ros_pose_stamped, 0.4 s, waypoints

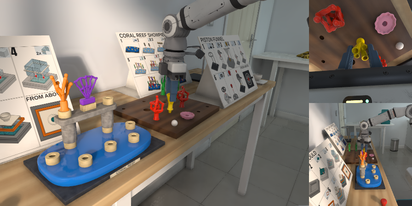R 576 -100 928, 1 0 -100, -83 56 -1, 29. Base. Camera 164 491 1161, 60 -73 -34, -77 -64 4
pose: {position: {x: 0.5761, y: -0.1004, z: 0.9276}, orientation: {x: -0.468, y: 0.884, z: -0.003, w: 0.007}}
gripper: {position: 0.0290}
base: {forward: 0.0000, left: 0.0000, turn_left: 0.000}

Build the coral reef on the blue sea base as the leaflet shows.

pose: {position: {x: 0.5780, y: -0.0801, z: 1.0069}, orientation: {x: -0.468, y: 0.884, z: -0.003, w: 0.007}}
gripper: {position: 0.0000}
base: {forward: -0.0001, left: 0.0000, turn_left: 0.000}
